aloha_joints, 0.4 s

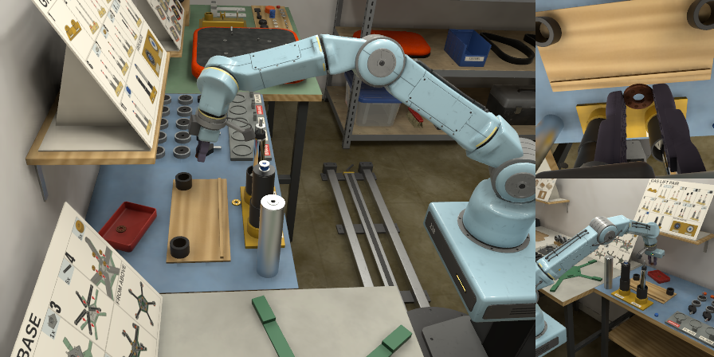R joints 20 54 21 55 -36 71 -28, 759 -122 185, 23 1 -97, 11 -99 1, 22. Torso joints 470. Camera 740 858 848, -11 -80 -59, -99 10 6
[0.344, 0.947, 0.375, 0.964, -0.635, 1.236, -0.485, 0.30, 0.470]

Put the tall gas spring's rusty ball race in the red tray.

[0.320, 1.107, 0.402, 0.905, -0.554, 0.744, -0.272, 0.23, 0.470]
